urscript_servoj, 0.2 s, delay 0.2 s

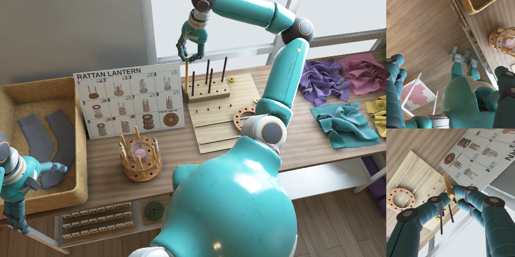R joints 129 98 -94 107 117 -93 30, 407 -349 404, 12 10 -99, 99 9 13, 5, tips 0 -9 146, 12 10 148, -12 17 147. L joints 128 87 -70 107 -51 115 -15, 328 273 495, 0 -1 -100, 27 -96 1, 126, tips 0 75 145, 12 -74 147, -12 -74 147. Torso joints 470. Base. Camera -57 245 1162, 30 -42 -85, -78 -63 4
servoj([2.2563, 1.7122, -1.6343, 1.8602, 2.0443, -1.6287, 0.5240]) # right
rq_move(244) # right
set_thumb([0.000, -0.009, 0.146]) # right
set_index([0.012, 0.010, 0.148]) # right
set_middle([-0.012, 0.017, 0.147]) # right
servoj([2.2422, 1.5208, -1.2189, 1.8731, -0.8842, 2.0074, -0.2684]) # left
rq_move(0) # left
set_thumb([0.000, 0.075, 0.145]) # left
set_index([0.012, -0.074, 0.147]) # left
set_middle([-0.012, -0.074, 0.147]) # left
set_torso([0.470])
set_base([0.000, 0.000, 0.0000])

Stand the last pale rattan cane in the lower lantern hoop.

servoj([2.2545, 1.5555, -1.5818, 1.9959, 2.0722, -1.5315, 0.7950]) # right
rq_move(255) # right
set_thumb([0.000, -0.003, 0.143]) # right
set_index([0.012, 0.003, 0.145]) # right
set_base([0.000, 0.000, 0.0001])
